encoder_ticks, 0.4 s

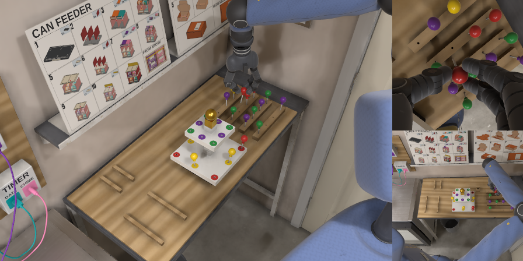R joints 120 24 -125 92 -74 19 -106, 858 -199 169, 6 -15 -99, -21 -97 13, 13, tips 0 -18 176, 15 15 177, -15 19 178. Torso joints 680. Base. Camera -127 400 1091, 65 -27 -71, -38 -93 1
3411,2323,628,3089,1203,2265,838,13,0,-18,176,15,15,177,-15,19,178,680,0,0,2048

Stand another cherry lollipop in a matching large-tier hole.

3466,2343,639,3246,1203,2274,977,0,0,-6,172,15,8,175,-15,6,174,681,0,0,2048
